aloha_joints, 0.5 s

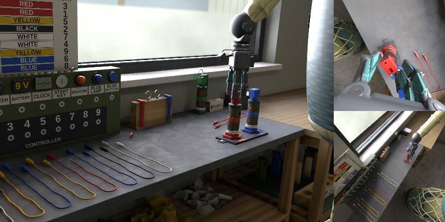R joints 142 53 2 125 -86 -40 8, 534 -425 173, 0 1 -100, 63 -77 -1, 61. Torso joints 845. Base. Camera 5 784 423, 54 -80 -24, -82 -57 5
[2.470, 0.922, 0.043, 2.189, -1.501, -0.701, 0.145, 0.54, 0.845, 0.000, 0.000, 0.000]

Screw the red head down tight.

[2.461, 0.944, 0.069, 2.185, -1.512, -0.736, -0.873, 0.54, 0.844, 0.000, 0.000, 0.000]
